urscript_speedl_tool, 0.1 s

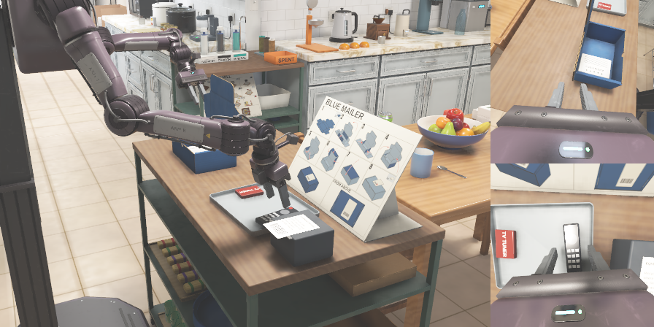R 85 617 1267, 25 95 18, 56 1 -83, 59. L -172 525 1927, 39 75 -53, -80 0 -60, 30. Base. Camera 1545, 0 38 93, 100 1 0

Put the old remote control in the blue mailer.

speedl(in_tool([-0.008, 0.001, 0.010, 0.00, 0.00, 0.00]), a=5) # right
rq_move(117) # right
speedl(in_tool([0.000, 0.000, 0.000, 0.00, 0.00, 0.00]), a=5) # left
rq_move(184) # left
set_base([0.000, 0.000, 0.00])
